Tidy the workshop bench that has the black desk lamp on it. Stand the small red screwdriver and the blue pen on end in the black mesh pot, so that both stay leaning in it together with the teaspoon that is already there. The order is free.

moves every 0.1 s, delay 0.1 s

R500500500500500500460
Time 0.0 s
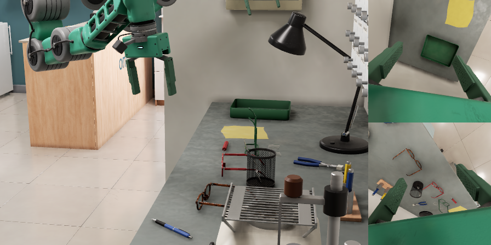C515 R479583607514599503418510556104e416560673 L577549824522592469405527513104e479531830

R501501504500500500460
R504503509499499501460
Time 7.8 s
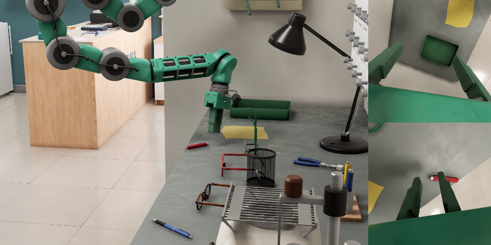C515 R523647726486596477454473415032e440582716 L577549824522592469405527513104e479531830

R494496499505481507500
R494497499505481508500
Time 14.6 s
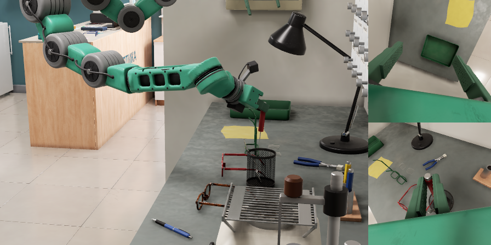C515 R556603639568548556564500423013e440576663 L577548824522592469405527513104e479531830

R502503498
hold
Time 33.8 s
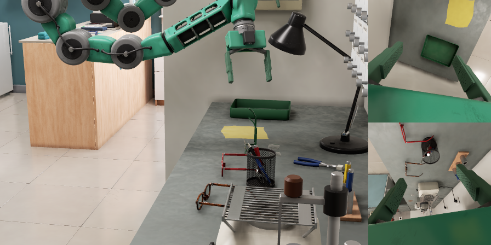C515 R546587665508588453599500517104e455569699 L577549824522592469405527513104e479531830

Re503503499
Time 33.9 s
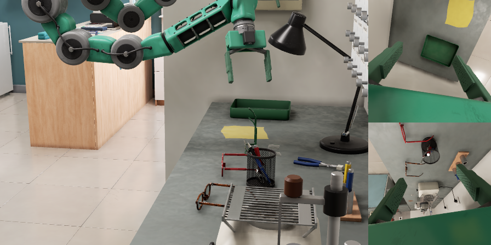C515 R546587665508588453599500517104e455569699 L577549824522592469405527513104e479531830

Re503503499
Re503503499
Re503503499
Re503503499
Re503503499
Re503503499
Re503503499
Re503503499
Re503503499
Re503503499
Re503503499
Re503503499
Re503503499
Re503503499
Re503503499
Re503503499
Re503503499
Re503503499
Re503503499
Re503503499
Re503503499
Re503503499
Re503503499
Re503503499
done
